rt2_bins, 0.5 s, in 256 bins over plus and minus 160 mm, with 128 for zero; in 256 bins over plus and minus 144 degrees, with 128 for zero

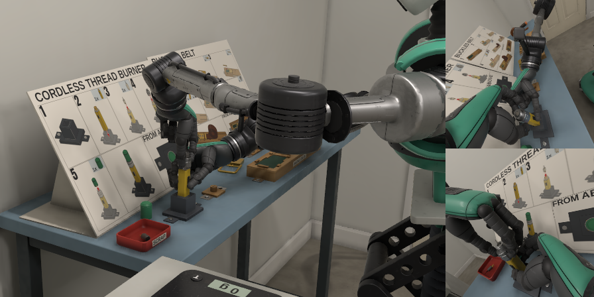R 523 133 67, 2 90 -44, 100 -3 -1, 15, tips 14 32 124, 24 62 125, 5 62 124, -10 43 56, -22 42 51. L 522 138 121, 0 1 -100, -15 99 1, 27, tips 15 -26 124, 25 -67 125, 7 -69 125, -10 -43 56, -22 -42 51. Camera 92 1262 530, 28 -91 -31, -95 -31 3

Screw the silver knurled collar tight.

0 128 128 128 128 128 128 253 128 128 128 128 128 128 128 128 128 128 128 128 128 128 128 127 127 127 128 128 171 169 128 128 128 127 128 128 128 128 128 128 129 133 127 128 133
